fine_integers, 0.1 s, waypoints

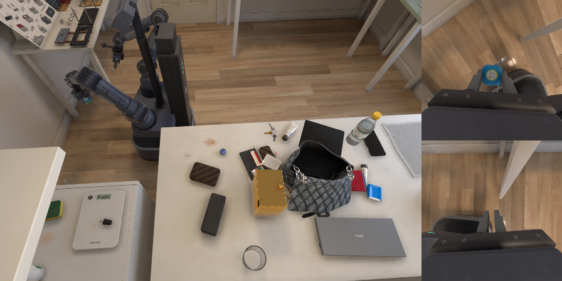R 302 -237 629, 42 7 -90, 17 -99 0, 11. L 447 45 586, 18 -11 -98, -53 -85 0, 41. Base. Camera -412 1075 1746, 2 -52 -85, -100 -1 -1
30158,-23664,62862,-30180,-2530,-6772,1145,44726,4540,58612,29478,-8421,3099,4081,0,0,0

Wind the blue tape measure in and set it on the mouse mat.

30197,-23646,63749,-30147,-2679,-6785,1145,44720,4551,59425,29537,-8439,3084,3096,67,-1,0
